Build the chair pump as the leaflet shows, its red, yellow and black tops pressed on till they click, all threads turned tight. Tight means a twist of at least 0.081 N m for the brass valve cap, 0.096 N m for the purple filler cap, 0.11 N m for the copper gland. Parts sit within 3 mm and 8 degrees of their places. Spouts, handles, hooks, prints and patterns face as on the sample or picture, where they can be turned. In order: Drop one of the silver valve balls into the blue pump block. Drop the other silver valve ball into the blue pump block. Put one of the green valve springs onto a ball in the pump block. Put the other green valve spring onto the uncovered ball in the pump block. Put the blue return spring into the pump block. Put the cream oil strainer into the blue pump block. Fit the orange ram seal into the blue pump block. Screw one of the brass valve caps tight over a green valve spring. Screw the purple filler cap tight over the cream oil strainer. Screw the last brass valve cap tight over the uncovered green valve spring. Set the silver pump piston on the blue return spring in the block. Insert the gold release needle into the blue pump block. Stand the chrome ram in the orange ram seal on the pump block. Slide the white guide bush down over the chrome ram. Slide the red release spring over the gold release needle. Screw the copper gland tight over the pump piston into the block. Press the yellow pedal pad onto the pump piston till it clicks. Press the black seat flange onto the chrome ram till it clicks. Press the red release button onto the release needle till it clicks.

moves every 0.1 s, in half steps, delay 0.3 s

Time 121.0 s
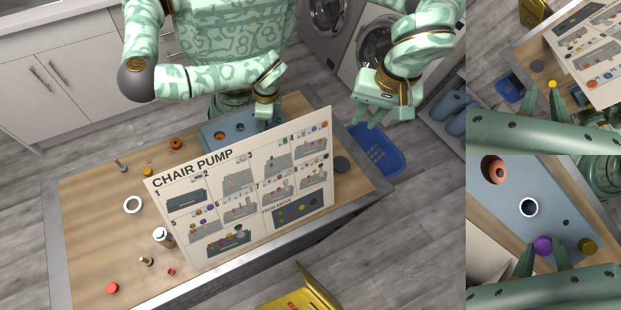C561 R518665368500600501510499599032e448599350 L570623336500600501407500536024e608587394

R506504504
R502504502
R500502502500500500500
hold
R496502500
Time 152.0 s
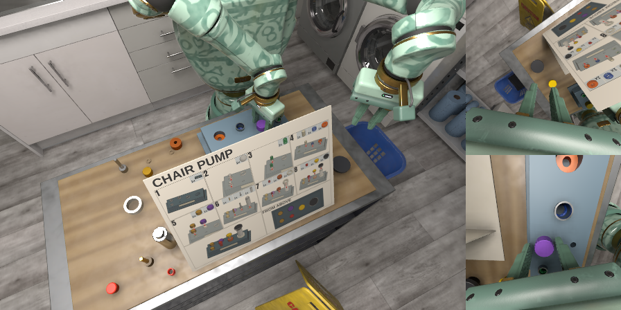C561 R518666368500600501436499577042e468559367 L570623336500600501407500536024e608587394

R500472500
R488466496
R470468491
R439478478500494500500
R413490469500488500500
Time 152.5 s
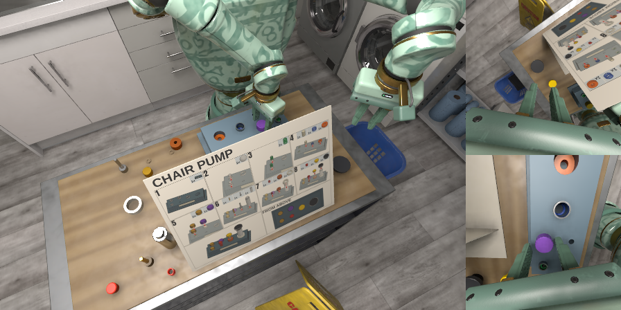C561 R518662367500600501437499577042e467557367 L571624336500600501407500536024e608587394

R401500466500478500500
R399506466500470500500
R401510466500466500500e387530480
R405510468500464500500e373554481
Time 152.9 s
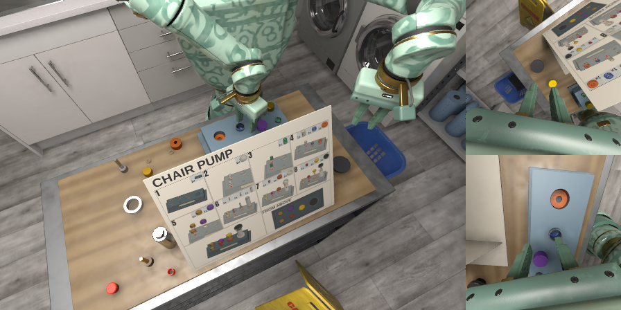C561 R503658362500600500432500573042e453553366 L570624336500600501407500536024e608587394

R409510468500464502500e367572487
R411508467500464502500e374580501
R413508469500464500500e385578517
R413508469500462500500e391580528
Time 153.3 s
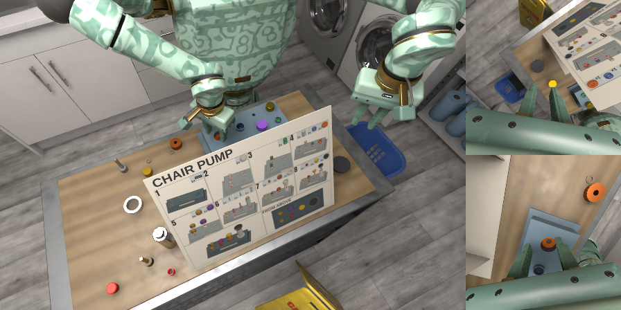C561 R481660354501600501415501552042e427560362 L571624336500600501407500536024e608587394

R413508469498462502500e407570536
R411508467498464502500
R409508468500464500500e430542547
R405510468500464500500e438546550 Le500500500
